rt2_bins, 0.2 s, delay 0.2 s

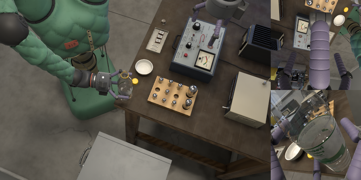R 514 125 905, 50 86 -6, 87 -50 0, 102. L 583 360 1245, 0 0 -100, 0 -100 0, 102. Camera 924 -60 1817, -38 19 -90, 40 92 3

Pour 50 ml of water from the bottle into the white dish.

0 128 128 128 128 128 128 100 128 128 128 128 128 128 0
